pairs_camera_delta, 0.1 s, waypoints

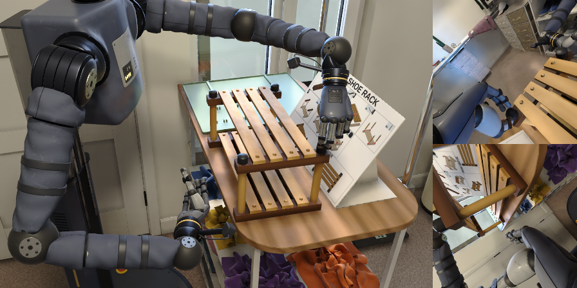R -59 87 1109, -21 -91 37, 32 29 90, 96, tips 15 -12 123, 21 106 124, 4 106 125, -13 107 122, -28 104 102. L 268 -8 1087, 0 84 55, 11 -55 83, 17, tips 15 -31 124, 24 -63 125, 7 -63 125, -10 -41 66, -21 -39 59. Base. Camera 806, -1 -84 -55

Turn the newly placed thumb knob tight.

R: position x=+0 y=+0 z=+1 thumb thumb_x=+0 thumb_y=+0 thumb_z=+0 index index_x=+0 index_y=+0 index_z=+0 middle middle_x=+0 middle_y=+0 middle_z=+0 ring ring_x=+0 ring_y=+0 ring_z=+0 little little_x=+0 little_y=+0 little_z=+0 | L: position x=-1 y=+0 z=+0 rotation rx=-0.1 ry=-8.8 rz=-5.8 grip=-1 thumb thumb_x=+0 thumb_y=+0 thumb_z=+0 index index_x=+0 index_y=+0 index_z=+0 middle middle_x=+0 middle_y=+0 middle_z=+1 ring ring_x=+0 ring_y=+0 ring_z=+0 little little_x=+0 little_y=+1 little_z=-1 | base forward=+0 left=+0 turn_left=+0.0
